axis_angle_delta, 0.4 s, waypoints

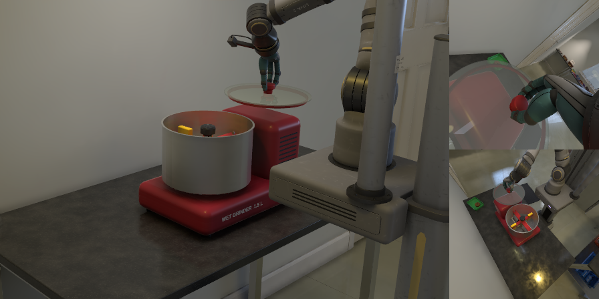R 436 -109 314, 0 0 -100, 28 -96 0, 28, tips 12 18 104, 20 59 106, 4 59 106. Base. Camera -679 1227 731, 65 -69 -33, -72 -70 4

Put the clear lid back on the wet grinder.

position: 1.4 16.3 -0.1; rotation: 0.02 -0.03 -1.00 9.2; gripper: 1.4; thumb: 0.1 2.1 -0.6; index: -0.1 -1.2 -0.3; middle: 0.0 -1.1 -0.4
base: 0.0 0.0 0.0
